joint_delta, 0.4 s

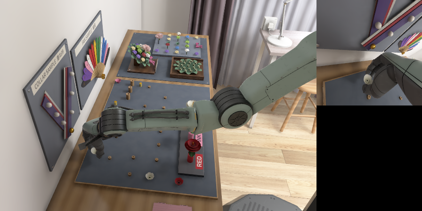R joints -40 45 49 -36 -78 68, 712 382 54, 4 -1 -100, 90 -43 4, 32, tips 20 30 148, 30 81 150, 8 82 150, -13 50 70. Torso joints 619. Base. Camera 204 868 809, 37 -68 -63, -86 -50 4

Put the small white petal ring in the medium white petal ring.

R518406700524443393485t500505499i500498500m500497499r500501499 B500500500
